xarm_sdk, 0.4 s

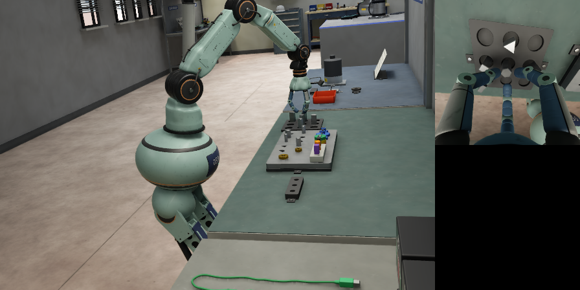R 380 365 57, -1 -1 -100, -42 -91 1, 28, tips 0 -22 147, 19 11 146, -19 11 146. Base. Camera 627 -1763 572, -28 92 -29, 96 26 -11
arm.set_servo_cartesian([379.6, 364.7, 56.5, 179.3, 0.1, -24.7])
arm.set_gripper_position(168)
arm.move_thumb(0.0, -22.2, 146.6)
arm.move_index(19.4, 10.9, 146.3)
arm.move_middle(-18.9, 10.6, 146.2)
base.move(0.0, 0.0, 0.0)

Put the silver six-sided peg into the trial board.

arm.set_servo_cartesian([377.7, 365.4, 46.5, 179.3, 0.6, -15.8])
arm.set_gripper_position(169)
arm.move_thumb(0.0, -22.4, 146.5)
arm.move_index(19.4, 10.8, 146.3)
arm.move_middle(-18.8, 10.5, 146.3)
base.move(0.0, -0.1, 0.0)
